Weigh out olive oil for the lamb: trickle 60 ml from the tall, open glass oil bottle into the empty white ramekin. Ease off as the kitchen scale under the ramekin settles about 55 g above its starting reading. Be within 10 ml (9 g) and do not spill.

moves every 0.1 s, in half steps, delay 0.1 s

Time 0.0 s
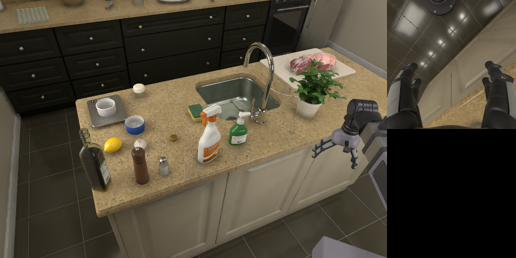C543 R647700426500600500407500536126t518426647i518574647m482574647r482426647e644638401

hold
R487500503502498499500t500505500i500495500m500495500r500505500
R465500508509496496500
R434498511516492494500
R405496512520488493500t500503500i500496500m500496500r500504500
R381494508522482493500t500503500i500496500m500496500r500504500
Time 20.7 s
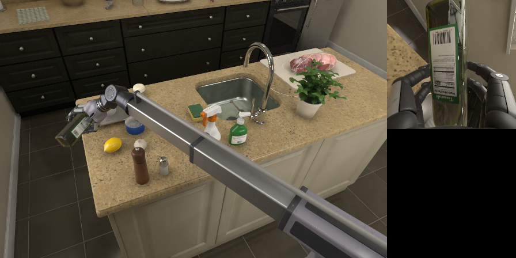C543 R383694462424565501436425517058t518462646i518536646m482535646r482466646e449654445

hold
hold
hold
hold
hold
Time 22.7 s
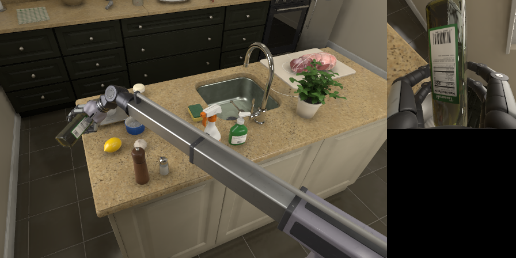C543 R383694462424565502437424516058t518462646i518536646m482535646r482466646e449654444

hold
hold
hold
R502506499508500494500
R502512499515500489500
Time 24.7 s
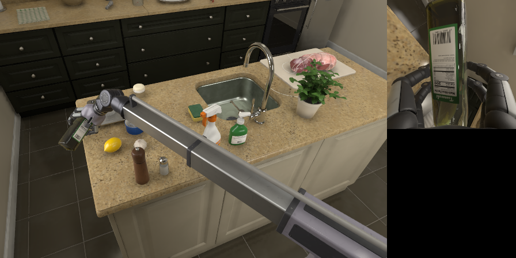C543 R383697462430570512430429506058t518462646i518536646m482535646r482466646e446654439

hold
hold
hold
hold
hold
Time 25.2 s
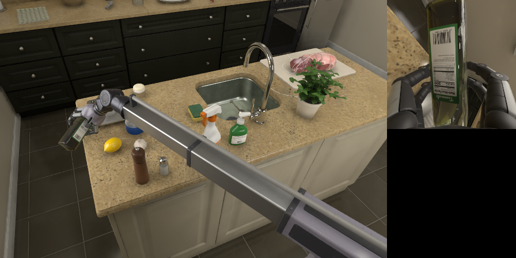C543 R383697462430570511430429507058t518462646i518536646m482535646r482466646e446654439

hold
hold
hold
hold
R500496498504500499500
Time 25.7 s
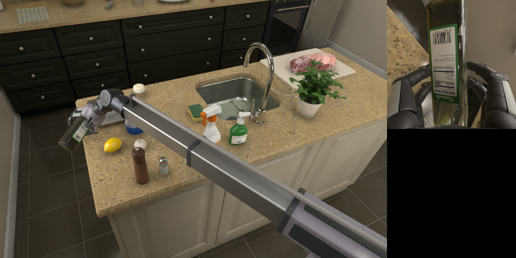C543 R383697462430570511430429507058t518462646i518536646m482535646r482466646e446654439

R497494495510500500500
R491488486516500502500
R486484472523498506500
R480478454529496507500
R482474440531494508500
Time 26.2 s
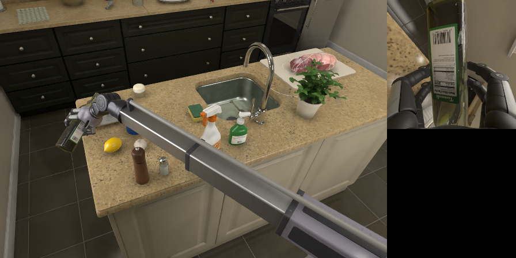C543 R380695459428567520431428496058t518462646i518536646m482535646r482466646e445654433

R484476430534492504500
R489478427534492502500
R494480424533490500500
R501482426533490498500
R507482430534490496500
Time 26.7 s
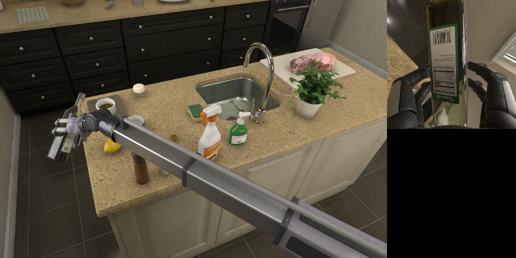C543 R376689441425557533434432469058t518462646i518536646m482535646r482466646e444654409

R510482432534490496500
R515482436532488495500
R522480442532488495500
R530478445534490496500
R539476450534490496500
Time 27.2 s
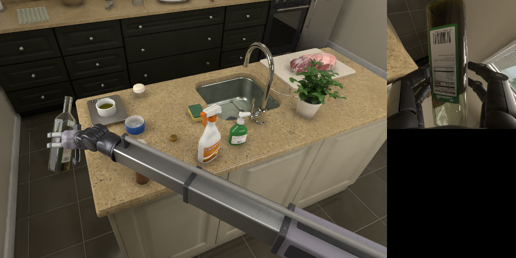C543 R380684425424549542435448444058t519462646i518536646m482535646r482466646e448654389

R548476454534488496500
R558478456532488495500
R569478451532488493500
R579478445532486493500
R588480443532486493500
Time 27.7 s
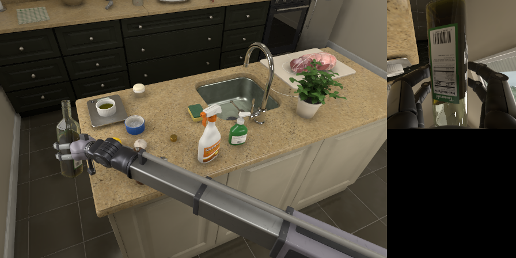C543 R394678413422540548440472425058t519463646i518536646m482535646r482466646e463654373

R590482443531486493500
R584482448528488494500
R572484458524490495500
R553488469519492496500
R536492478513496499500
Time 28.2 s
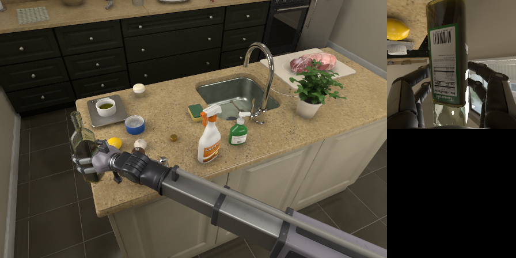C543 R415674400419532548448496415058t519463646i518536646m482535646r482466646e486654360

R519496488506498499500
R507498496
hold
hold
hold
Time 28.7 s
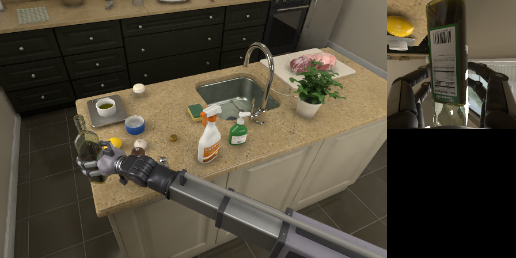C543 R418673398418531548449500414058t519463646i518536646m482535646r482466646e491654357

R502500499
R502510499e500512500
R502526499e500528500
R500544500e500540500
R500552500e498546500
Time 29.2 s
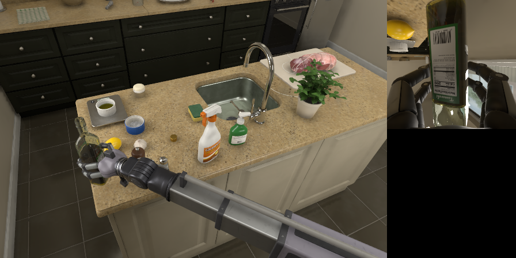C543 R418677398418531548449499414058t519463646i518536646m482535646r482466646e491656357

R502550500e500546500
R502540499e502546499
R502524499e500530498
Re500512500
hold
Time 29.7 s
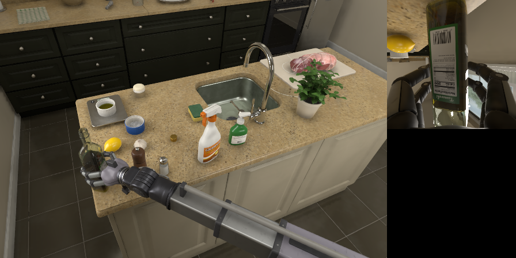C543 R418686398418530548449500414058t519463646i518536646m482535646r482466646e491668357

R500498500
hold
Rt500531491i500455483m500456482r500543483
R500500498t500515497i500477495m500477495r500522495
R502500499t500499500i500500501m500500501r500500501
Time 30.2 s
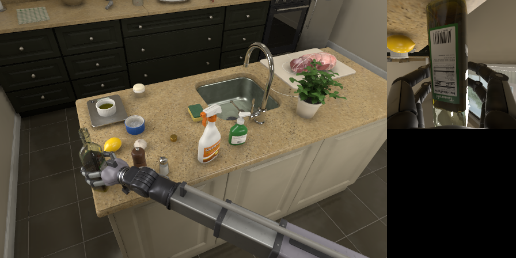C543 R418686398418531548449499414058t519463646i518537646m482535646r482466646e491667357

R504500499500502500500i500501500m500501500r500499500
R504502499t500498500i500501500m500501500r500499500
R502502499500502500500t500498500i500501500m500501500r500499500
R504502499500502500500t500497500i500502500m500502500r500497500
R507502498500504500500t500492500i500508499m500511499r500488500
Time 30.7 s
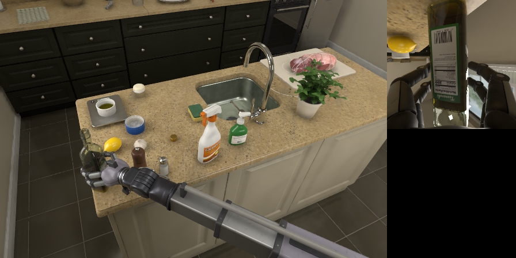C543 R419686398419531549448499415064t519460646i518540647m482538647r482464646e491667356

R509500496502504500500t500487501i500513500m500518499r500483500
R512500493502506500500t500483501i500517500m500522498r500481500
R517502490500510500500t500485500i500516500m500517499r500483500
R522502487500516500500t500491500m500508500
R525500481502518500500
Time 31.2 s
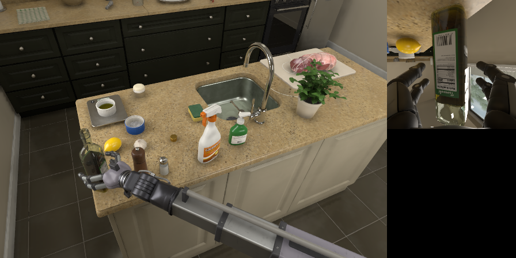C543 R422687396422531554443500418103t519440647i518559647m482561646r482441647e493667353

R529498472502522500500
R535498465502524500500
R537500459502526500500
R535500457502526500500
R526500461500524500500
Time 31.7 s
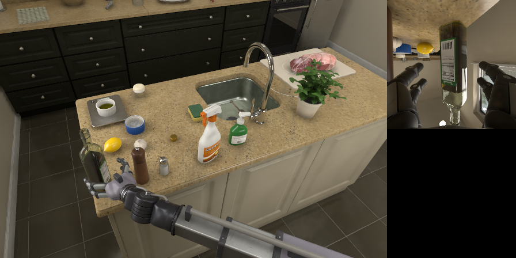C543 R431686388435530569427501431108t519438647i518562647m482562646r482438647e494668339

R518498469500518500500
R509498481500510498500
R502500492500504498500
R500500498
hold
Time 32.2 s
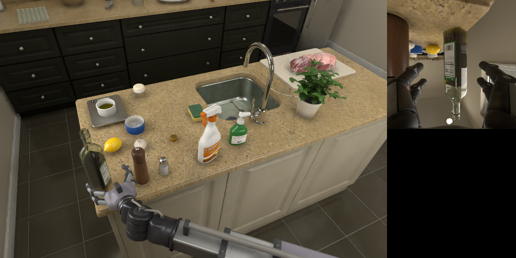C543 R434686383443530576420502440108t519438647i518562647m482562646r482438647e493667328

hold
hold
hold
R500500502
hold
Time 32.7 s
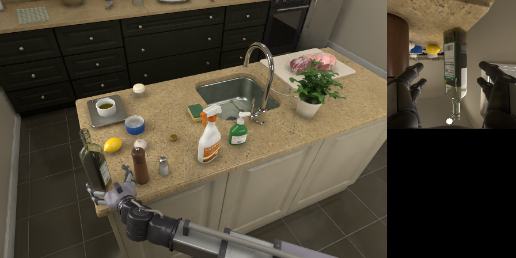C543 R434686383443530576420502440108t519438647i518562647m482562646r482438647e493667328

hold
hold
hold
hold
hold
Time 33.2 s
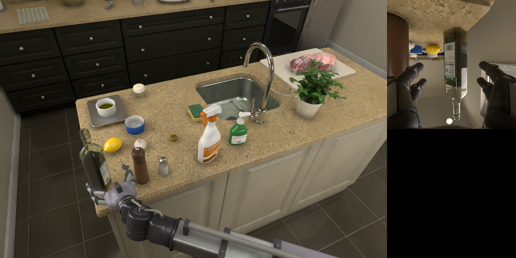C543 R434686383443530576420502440108t519438647i518562647m482562646r482438647e493667329

hold
hold
hold
hold
hold
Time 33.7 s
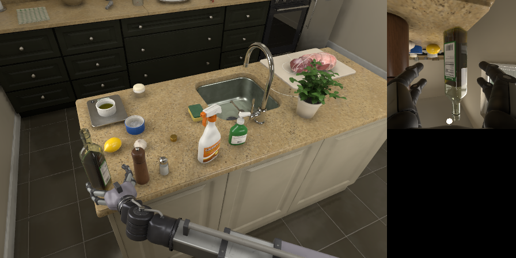C543 R434686383443530576420502440108t519438647i518562647m482562646r482438647e493667329

hold
hold
hold
hold
hold
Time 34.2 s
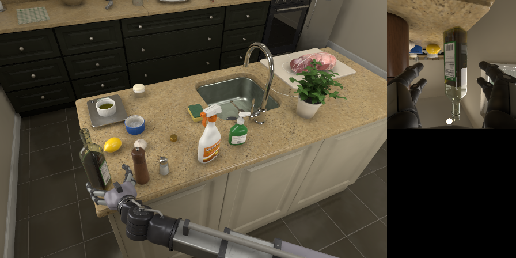C543 R434686383443530576420502440108t519438647i518562647m482562646r482438647e493667329

done
